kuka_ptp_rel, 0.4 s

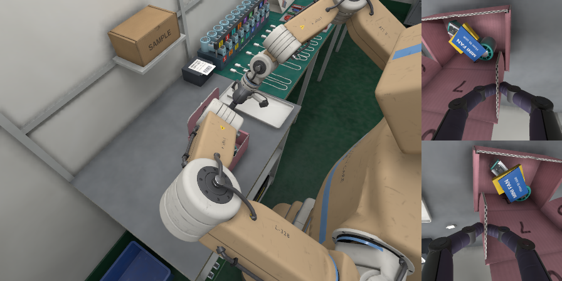R joints 123 14 -117 97 -51 5 83, 498 -84 987, 39 23 -89, -11 97 20, 0, tips 0 -19 144, 0 -3 141. L joints 124 12 -118 98 -51 5 87, 496 81 987, 40 -21 -89, 7 98 -20, 0, tips 0 18 145, 0 3 142. Torso joints 462. Base. Camera 179 406 1644, 37 -45 -81, -82 -56 -7

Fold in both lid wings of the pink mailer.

R: PTP_REL {A1 -0.07, A2 0.00, A3 0.05, A4 0.32, A5 -0.02, A6 -0.26, A7 0.25}
R: SET_thumb({thumb_x 0.0, thumb_y 1.2, thumb_z 0.1})
R: SET_index({index_x 0.0, index_y -0.9, index_z -0.6})
L: PTP_REL {A1 -0.23, A2 0.81, A3 0.05, A4 0.65, A5 0.54, A6 -0.34, A7 -0.50}
L: SET_thumb({thumb_x 0.0, thumb_y -1.7, thumb_z -0.8})
L: SET_index({index_x 0.0, index_y 3.0, index_z -0.9})
